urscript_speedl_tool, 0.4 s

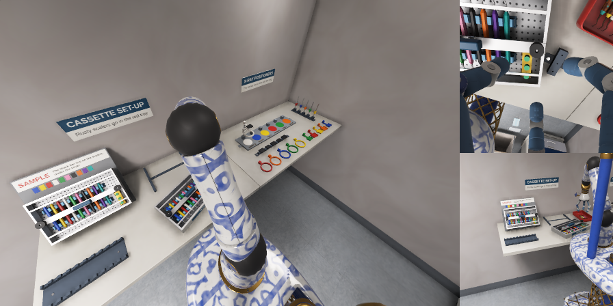R -124 570 514, 0 100 1, 85 0 52, 66, tips 0 -41 147, 35 21 147, -36 21 147. Base. Camera 733, 0 71 71, 100 0 0

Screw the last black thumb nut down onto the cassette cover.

speedl(in_tool([0.000, -0.001, -0.006, 0.00, 0.00, -0.10]), a=5)
rq_move(136)
set_thumb([0.000, 0.000, 0.000])
set_index([0.000, 0.000, 0.000])
set_middle([0.000, 0.000, 0.000])
set_base([0.000, 0.000, 0.000])
